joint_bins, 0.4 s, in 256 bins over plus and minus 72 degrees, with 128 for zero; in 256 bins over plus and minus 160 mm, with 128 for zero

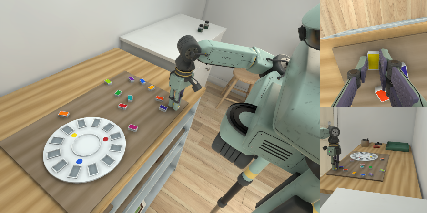R joints 98 104 -65 135 -62 97 -128, 494 -128 34, 0 0 -100, 17 99 0, 20. Torso joints 549. Base. Camera 274 431 543, 34 -66 -67, -82 -55 12

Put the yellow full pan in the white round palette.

128 128 129 128 128 128 128 27 128 128 128 128
